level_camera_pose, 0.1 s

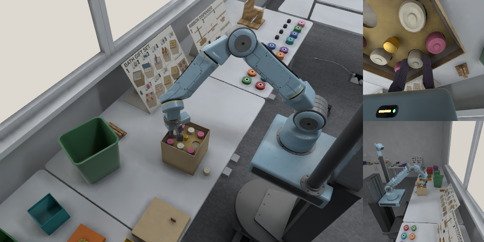R -33 942 732, 0 100 0, -85 0 -53, 30. Base. Camera 1093, 0 76 65, 100 -1 0
R492736433500600500415500447030 B500500500

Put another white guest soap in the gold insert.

R492737433500600501415500447000
